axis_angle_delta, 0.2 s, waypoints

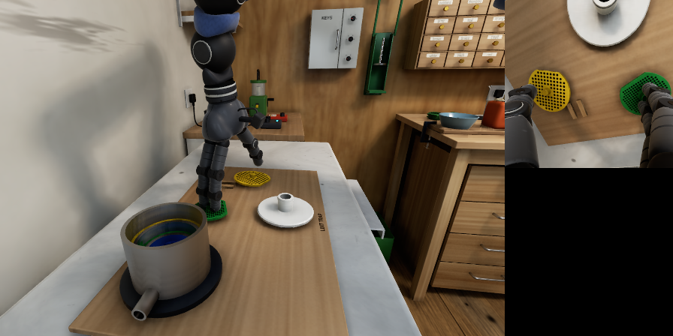R 618 -505 56, -14 -12 -98, 75 63 -18, 152, tips 0 -92 177, 15 92 178, -15 92 178. Camera 723 3 287, -25 -89 -37, -96 28 -1

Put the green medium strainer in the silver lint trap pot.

position: -0.1 -0.1 -0.5; rotation: -0.59 0.80 -0.02 1.3; thumb: 0.0 0.0 0.0; index: 0.0 -0.1 0.1; middle: 0.0 -0.2 0.0
